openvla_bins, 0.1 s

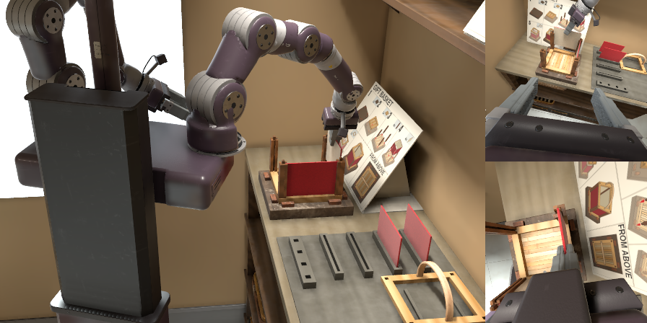R 275 -64 1743, -5 62 78, 99 -4 9, 4. L -148 -140 1581, 82 40 41, 21 45 -87, 94. Base. Camera 1762, 0 -89 -45

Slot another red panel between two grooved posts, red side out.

128 134 131 128 128 128 0 128 128 128 128 128 128 255 128 128 128
